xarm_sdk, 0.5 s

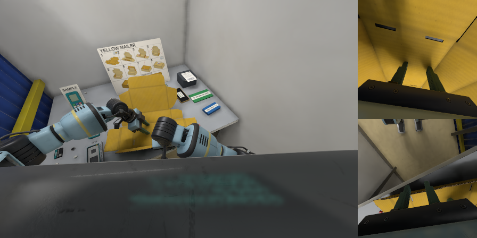R 320 35 904, 16 2 -99, -12 99 0, 37. L 459 157 868, 6 -42 -90, 99 12 0, 49. Base. Camera 79 -5 1436, 61 -3 -79, -5 -100 0
right.set_servo_cartesian([319.9, 34.9, 904.4, -179.9, 9.4, -173.1])
right.set_gripper_position(283)
left.set_servo_cartesian([459.1, 156.6, 867.8, 179.7, 25.2, 96.8])
left.set_gripper_position(376)
base.move(0.0, 0.0, 0.0)

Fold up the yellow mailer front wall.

right.set_servo_cartesian([368.8, 40.4, 909.3, -179.9, 10.4, -173.1])
right.set_gripper_position(286)
left.set_servo_cartesian([457.7, 156.4, 856.9, 179.9, 24.9, 96.5])
left.set_gripper_position(378)
base.move(0.2, -0.1, 0.0)
